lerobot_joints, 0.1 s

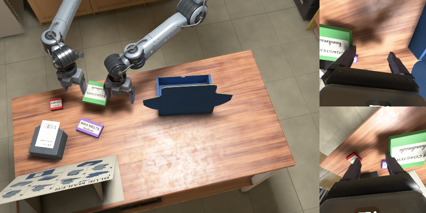R joints 9 7 2 86 -56 -81 53, 494 -248 108, 18 0 -98, 0 100 0, 72. L joints 21 -7 -39 70 -10 -82 50, 492 -46 106, 18 0 -98, 0 100 0, 93. Torso joints 786. Base. Camera 999 264 1343, -37 -10 -92, -22 98 -2
{"right_j1.pos": 9.4, "right_j2.pos": 7.3, "right_j3.pos": 2.3, "right_j4.pos": 85.6, "right_j5.pos": -55.6, "right_j6.pos": -81.4, "right_j7.pos": 53.1, "right_grip.pos": 76, "left_j1.pos": 20.8, "left_j2.pos": -6.8, "left_j3.pos": -39.1, "left_j4.pos": 69.6, "left_j5.pos": -10.3, "left_j6.pos": -82.1, "left_j7.pos": 49.9, "left_grip.pos": 99, "t1.pos": 785.7, "forward.pos": 0.0, "left.pos": 0.0, "turn_left.pos": 0.0}

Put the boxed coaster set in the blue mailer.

{"right_j1.pos": 8.6, "right_j2.pos": 4.5, "right_j3.pos": -1.4, "right_j4.pos": 88.3, "right_j5.pos": -54.9, "right_j6.pos": -84.2, "right_j7.pos": 54.3, "right_grip.pos": 77, "left_j1.pos": 15.4, "left_j2.pos": -2.7, "left_j3.pos": -35.1, "left_j4.pos": 79.7, "left_j5.pos": -11.7, "left_j6.pos": -85.7, "left_j7.pos": 48.8, "left_grip.pos": 100, "t1.pos": 785.7, "forward.pos": -0.1, "left.pos": 0.0, "turn_left.pos": 0.0}
